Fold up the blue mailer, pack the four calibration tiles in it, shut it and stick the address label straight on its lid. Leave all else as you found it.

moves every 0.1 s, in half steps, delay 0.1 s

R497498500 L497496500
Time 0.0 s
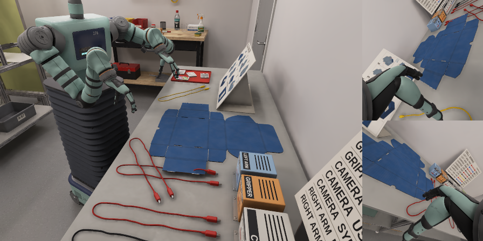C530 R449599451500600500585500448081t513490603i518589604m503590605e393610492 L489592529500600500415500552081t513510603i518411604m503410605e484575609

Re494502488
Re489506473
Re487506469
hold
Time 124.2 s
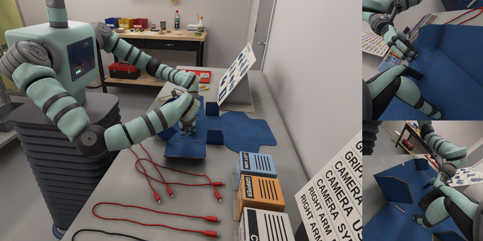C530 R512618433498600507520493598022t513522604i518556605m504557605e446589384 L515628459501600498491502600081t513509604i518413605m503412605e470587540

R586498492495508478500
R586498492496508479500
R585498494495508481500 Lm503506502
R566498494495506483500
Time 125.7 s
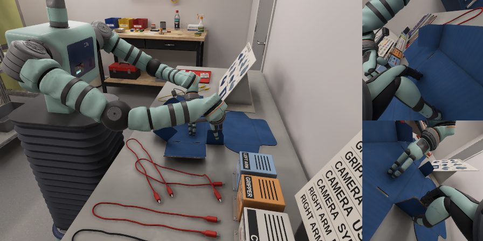C530 R541619431518598502526493596022t513522604i518557605m504557605e458579396 L516628459501600498491503600081t513509603i518413605m503411605e470587540

Lm502510502
hold
hold
R503498500500498500500 Lt499494501m503510502
R506498502500496500500t500502500i500498500m500497500
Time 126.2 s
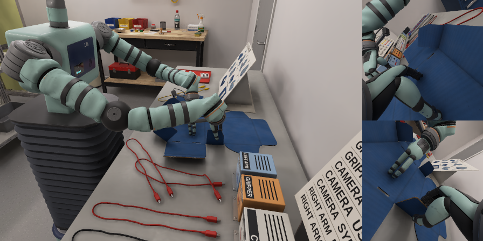C530 R540619431518598502526493596022t513522604i518557605m504557605e458579396 L515628459501600498491503600081t513509603i518413605m503411605e470587540

Rt500504500i500496500m500495500 Lm503511502
Ri500496500m500495500
Rt500503500i500495500m500495500
Rt500503500i500495500m500495500
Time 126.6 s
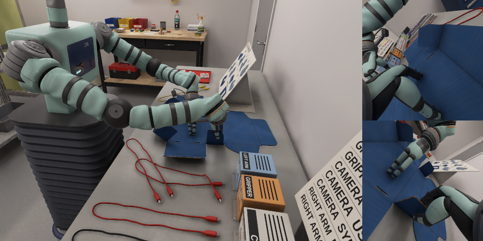C530 R541619431518598502525493597015t513525604i518553605m504552605e459577397 L515628459501600498491503600081t513509603i518413605m503411605e470587540

Rt500503500i500495500m500495500 Lm503512502
Rt500503501i500495500m500495500
Rt500503501i500495500m500495500
Rt500504500i500495500m500495500
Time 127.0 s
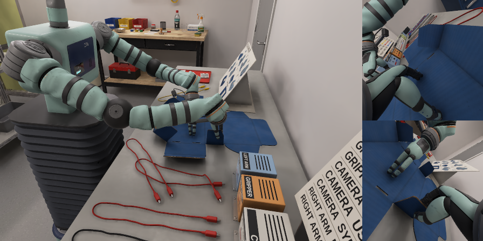C530 R541619431518598502525493597006t513528605i518547605m504546606e459578397 L515628459501600498491503600081t513509603i518413605m503411605e470587540

Rt500506500i500495500
Rt500507498i499497499m500498499 Lm503513502
Rt502516493i499492495m500495496
Rt503524488i499486492m500491494
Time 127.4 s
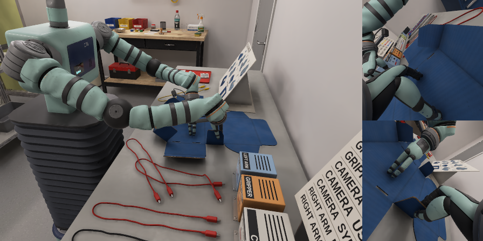C530 R541619431518598502525493597000t513531605i517542606m504545606e459578397 L515628459501600498491503600081t513509603i518413605m503411605e470587540

Rt503526487i499486491m501490494
Ri499486492m501489494
R496490499500498497500t504525488
R487484500499496494500i499486493 Lm503514502
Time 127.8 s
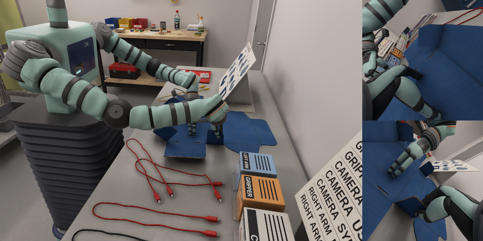C530 R541619431519598502524493597000t512532604i518541604m502544605e459578397 L516628459501600498491503600081t513509603i518413605m503412605e470587540

R479480501498496493500i498487494
R470478502499496492500 Lt498494501
R463478501499494492500
R456478503499492489500 Lm500513502
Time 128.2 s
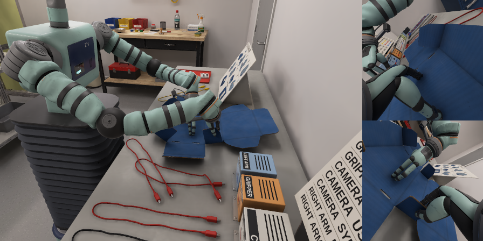C530 R536616432525597502520493598000t511532604i517541605m501544605e454582392 L515628459501600497491503600081t513509603i518413605m506413605e470587540

R451484504499492489500 Lm500512502
R449492503499492489500
R449500505498490490500 Lm499511502
R452508505499492492500
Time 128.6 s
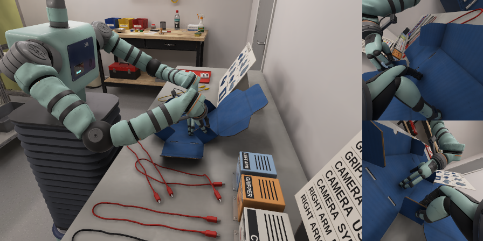C530 R527614432534594502514493599000t511532604i517542605m501543604e446589385 L515628459501600497492503600081t513509603i518413605m507415605e470587540

R459516503499492492500e463534491 Lm498510502
R465522502501492493500i499485492m503491496 Lm498509502
R473522501499494494500 Lm497509502
R483520502 L501516506i500501500m497510502
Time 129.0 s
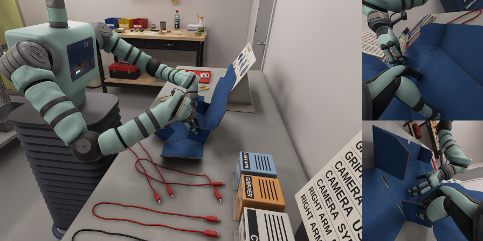C530 R518616433541591504507493599000t510532604i518542605m503543604e438596382 L515628459501600498492503600081t512508603i518413605m506414605e470587540

R492514501499498502500 L502500504t499497500i500498499m497506502
L502480504502496504500t500491503i500502500m497508501
L505450504487482516500t501488502i500507501m498509500
Rt507525488m499492496 L502424504470470527500t501485501i500514501m500509499
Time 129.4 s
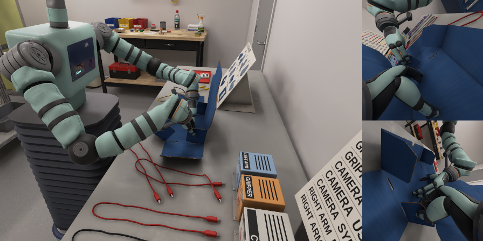C530 R517618433542591504506493600000t511532604i518542605m505542604e436598381 L515625459498600496489503599073t512503604i518414605m503420606e471586541

L501418506461464533500t501491499i500513500m500510499
L500422510458460536500t500493499i500510499m500512499
L494434521458460536500t500491500i500510500m500512500e469526542
L484448533458462536500t500489500i500512500m500512500
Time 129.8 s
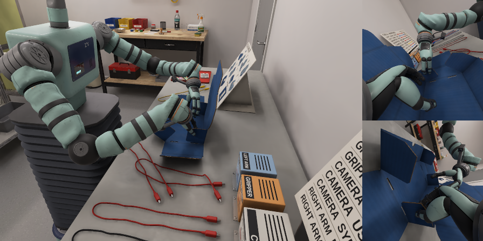C530 R517618433542591504506493600000t511532604i518542605m502542604e436598381 L515609460480592466459524588046t512490604i518429605m503433605e469586548

L473470550458462536500t500490500i500512500m500512500
L464484564457460535500t500490500i500512500
L459492570458460533500t500491500i500510500m500506500
L457494573458462536500t500496500i500505500m500504500
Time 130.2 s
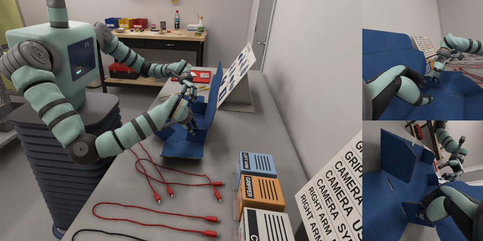C530 R517618433542591504506493600000t511532604i518542605m502542604e436598381 L509602470474570433429533562020t512477605i518444605m503446605e456596562

Rt508526488 L457496573458462536500t500496500i500504500
L456498570457462535500t501491497i500506498m500504498
L461500558458462533500t500498500i500502500m500501500e387540519
L467504548462464531500e397534504
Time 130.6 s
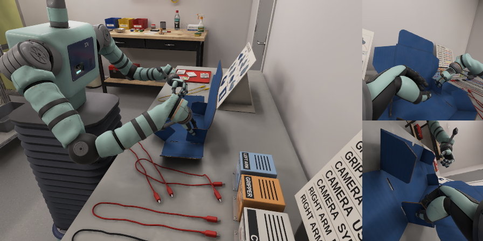C530 R517618433542591504506493600000t511532604i518542605m502542604e436598381 L500601485483539409408526528007t513470604i518451605m503450605e432604574

L474516536475478521500i500498501m500499501
L481526523m500499500
L490520512
L496508505
